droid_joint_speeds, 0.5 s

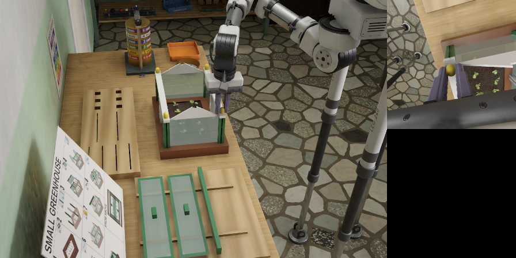R joints 61 104 -84 129 105 -86 -20, 605 36 170, 0 0 -100, 100 -1 0, 15. Torso joints 638. Base. Camera 906 1211 1013, -14 -78 -61, -99 17 1

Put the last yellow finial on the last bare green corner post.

[0.00, 0.00, 0.00, 0.00, 0.00, 0.00, 0.00, 0.77, 0.000, 0.000, 0.000, 0.000]
